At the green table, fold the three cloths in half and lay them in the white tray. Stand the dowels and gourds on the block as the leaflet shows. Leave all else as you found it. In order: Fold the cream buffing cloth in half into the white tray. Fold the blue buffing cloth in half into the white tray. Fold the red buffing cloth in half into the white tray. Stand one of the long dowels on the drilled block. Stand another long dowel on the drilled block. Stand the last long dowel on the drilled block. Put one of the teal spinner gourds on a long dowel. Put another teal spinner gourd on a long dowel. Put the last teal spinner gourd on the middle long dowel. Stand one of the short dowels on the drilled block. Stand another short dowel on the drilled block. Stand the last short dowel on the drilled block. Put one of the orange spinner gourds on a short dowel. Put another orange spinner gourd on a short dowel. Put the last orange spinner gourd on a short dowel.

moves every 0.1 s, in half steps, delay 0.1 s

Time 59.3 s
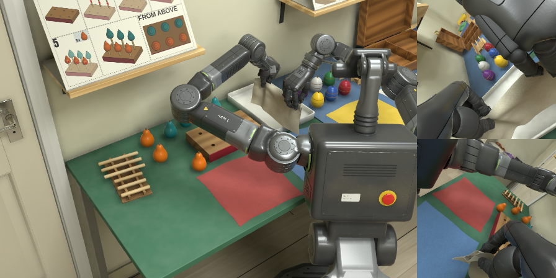C538 R575731590500600500418500443000t516539623i521554627m505555625r487547622l472549609e663713593 L552731624486597520418500443000t514461625i521449626m503453626r487453622l472451609e483704552

L500496500
hold
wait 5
R502498499 L502498499
R497498506 L497498506
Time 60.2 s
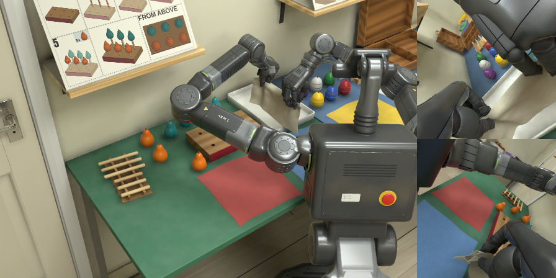C538 R575731591500600500418500443000t516539623i521554627m505555625r487547622l472549609e662712593 L551731625486597520418500443000t514461625i521449626m503453626r487453622l472451609e483704552

R490498515498500501500 L490500515
R484500525e480486498 L483500526
R481500532e476474495 L478500534
R478498534e473470493 L477498536
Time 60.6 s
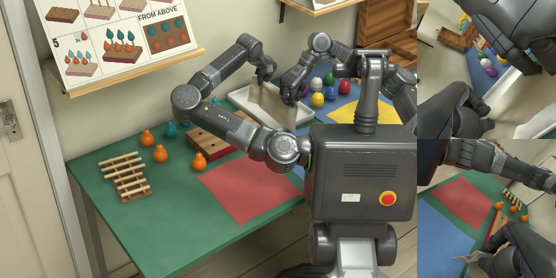C538 R573732594500600499418499443000t516539623i521554627m505555625r487547622l472549609e660712593 L549731628486597520418500443000t514461625i521449626m503453626r487453622l472451609e483705553

R478500534e470472492 L479498535
R478500534e467474491 L479500535
R479500535e462476490 L477500536e506494510
R479500535e461480488 L475500537e507488512
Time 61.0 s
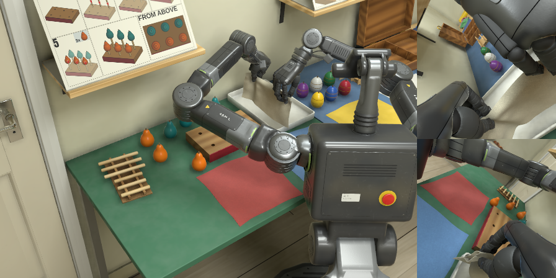C538 R568732602500600499418499443000t516539623i521554627m505555625r487548622l472549609e654705592 L544732636486597520418500443000t514461625i521449626m503453626r487453622l472451609e484705556

R480498533e457478486 L478496534e507492512
R484500525 L483500526
R489498518 L488498519
R496500509 L496498509
